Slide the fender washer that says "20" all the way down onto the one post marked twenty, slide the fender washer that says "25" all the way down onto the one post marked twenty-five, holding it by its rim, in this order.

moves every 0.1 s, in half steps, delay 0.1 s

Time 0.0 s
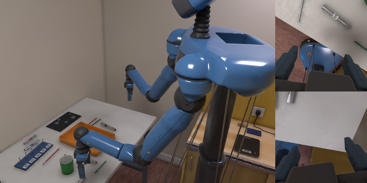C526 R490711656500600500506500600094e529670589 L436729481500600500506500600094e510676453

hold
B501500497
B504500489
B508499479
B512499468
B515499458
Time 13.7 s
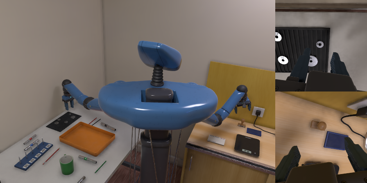C526 R719740662531593521595469496094e647731613 L359759685500600499559500581044e416712630

L496550495
L497546497500500500497
L499534498
L499522498501500502497
L500514500
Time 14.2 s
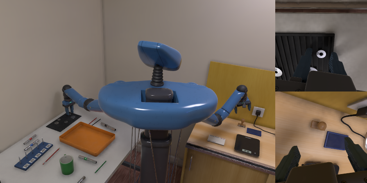C526 R719740662531593521595469496094e647731613 L358770684500600499559501581035e416715629

L500508500500500500497
L500502500
L499502498500500500497
hold
L500502500500500500497
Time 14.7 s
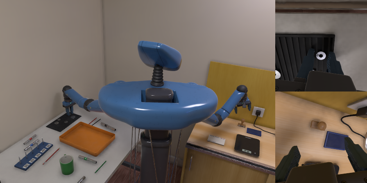C526 R719740662531593521595469496094e647731613 L358771684500600500559500581029e416715629

hold
L500502500500500500497
hold
L499502498500500500497
hold
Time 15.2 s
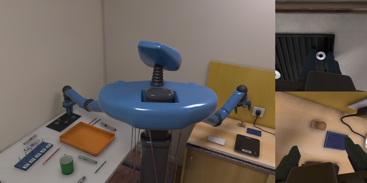C526 R719740662531593521595469496094e647731613 L358771684500600500559500581020e416715629

L499502498500500500497
hold
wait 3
R499494498 L500498500
R499482498e500484500 L500484500e500480500
R500464500e500466500 L500466500e500462500
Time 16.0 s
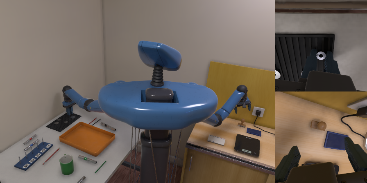C526 R719739662531593521595469496094e647729613 L358770684500600500559500581019e416714629

R500454500e500456500 L499452498e500456500
R501452497e503456501 L501450497e500458500
R502454499e503456501 L500452500e500458500
R500464500e499462498 L500464500e500458500
R498480501e497474497 L500480500e500466500
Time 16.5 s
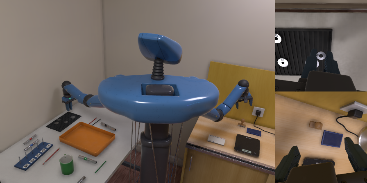C526 R720726662531593521595469496094e647717613 L358757684500600500559500581019e416702629

hold
R500500500
hold
hold
hold
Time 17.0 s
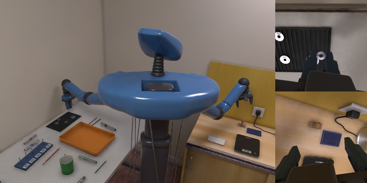C526 R719725662531593521595469496094e647716613 L358756684500600500559500581019e416700629

L498482486500500500497
L494468467
L488464444
L483464422
L471474410499498498497
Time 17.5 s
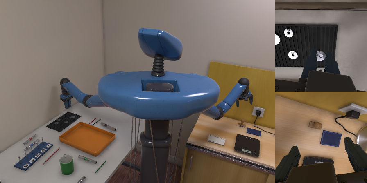C526 R719725662531593521595469496094e647716613 L356748673499600500559500581019e416709622

L461486406499498498497
L452494405500500500497
L448498407498500501497
L448500407497498499497
L451500408499498498497
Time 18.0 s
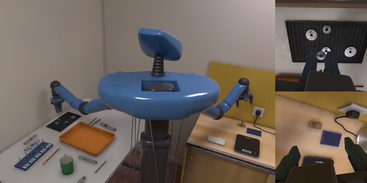C526 R719725662531593521595469496094e647716613 L344747649500600500558500581019e409712609

L454500405500500500497
L457500403
L461500401
L465500402
L469500400
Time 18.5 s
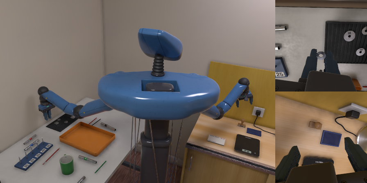C526 R719725662531593521595469496094e647716613 L331747620500600500558500581019e403712596

L473500398500498500500
L477498399
L481500397
L486500395
L491500395
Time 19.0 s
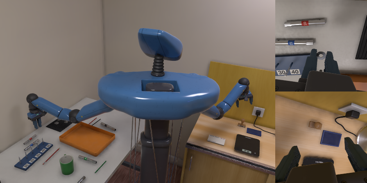C526 R719725662531593521595469496094e647716613 L324747594500600500558500582019e400712581

L493500396
L495500395
L501500394
L506500395498498501500
L509500396
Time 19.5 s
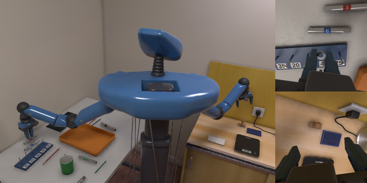C526 R719725662531593521595469496094e647716613 L323747564500600500557500582019e400713566

L512500398
L515500406
L515500419
L512500442
L508500464
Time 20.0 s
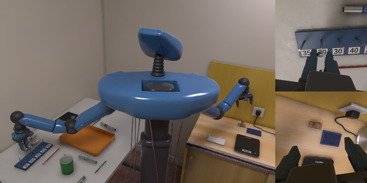C526 R719725662531593521595469496094e647716613 L327747539500600500557500582019e401713554

L504500479
L500500489
hold
L499498498
hold
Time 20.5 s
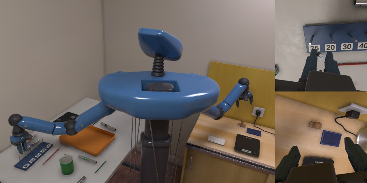C526 R719725662531593521595469496094e647716613 L327747535500600500557501582019e401712553

hold
L498502516
L496504530
L493506534502500499500
L493508529
L497510519500500500497
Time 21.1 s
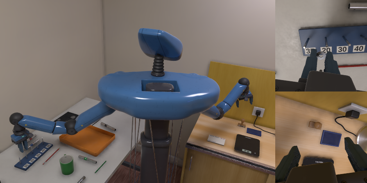C526 R719725662531593521595469496094e647716613 L326748540500600500557500582019e401713556

L500514509500500500497
L499516503
L498516501500500500497
L500516500500500500497
L500516500500500500497
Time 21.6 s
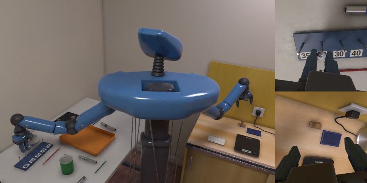C526 R719725662531593521595469496094e647716613 L326753542500600500557500582019e402714557

L500522500500500500497
L500532500500500500497
L500540500500500500497
L500542500500500500497
L500540500501500502497
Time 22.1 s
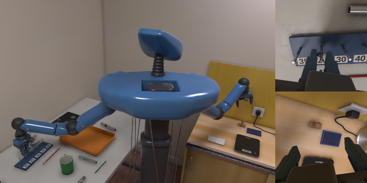C526 R719725662531593521595469496094e647716613 L326761542501600500557500582019e403716557

L500536500
L500526500
L500516500
hold
hold
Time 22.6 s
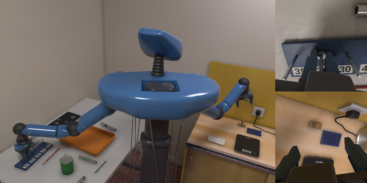C526 R719725662531593521595469496094e647716613 L326769542500600500557500582019e404718557

L500500500
hold
L500500500500500500510
hold
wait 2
L500496500
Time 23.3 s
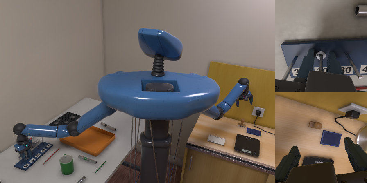C526 R719725662531593521595469496094e647716613 L326769543500600500557500582029e404718557

L500480500
L500460500
L500434500
L499416503499500498510
L491418524499498498500
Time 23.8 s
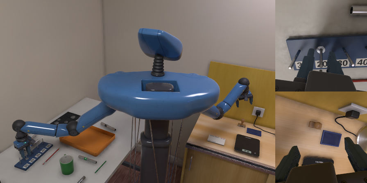C526 R719725662531593521595469496094e647716613 L326757543500600500557500582029e402715557

L484436548
L483466575500498500500
L487492593500496500500
L491500603500496500500
L495500603500496500500
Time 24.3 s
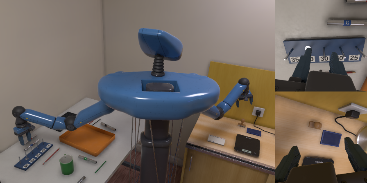C526 R719725662531593521595469496094e647716613 L322746564500600500554500584039e398711568

L499500601
L503500601502496499500
L506500602
L509500601500498500500
L514500601500496500500
